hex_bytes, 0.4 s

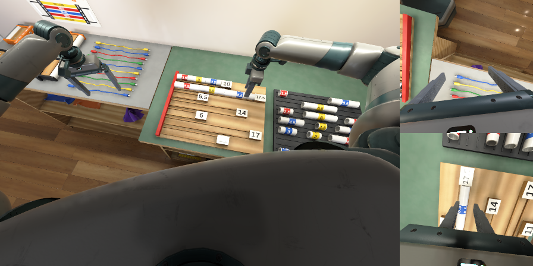R 243 648 497, 0 100 1, -19 1 -98, 42. L -445 586 453, 0 100 0, -98 0 -21, 128. Base. Head -12 68. Camera 1533, 0 93 38, 100 0 0

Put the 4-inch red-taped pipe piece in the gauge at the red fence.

C42A0E7D67F78017EAABE8057FC7FB800800800000800800800800800
